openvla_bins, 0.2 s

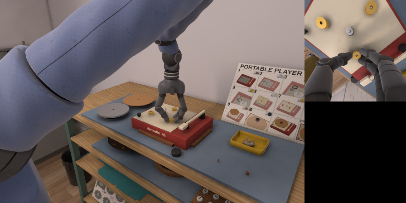R 82 68 913, 2 92 39, 100 -3 0, 17, tips 0 -19 176, 15 20 178, -15 19 178. Base. Camera 506, -3 -92 -39

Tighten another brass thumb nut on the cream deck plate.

128 128 128 129 183 150 0 128 130 127 128 126 128 128 127 128 128 128 128
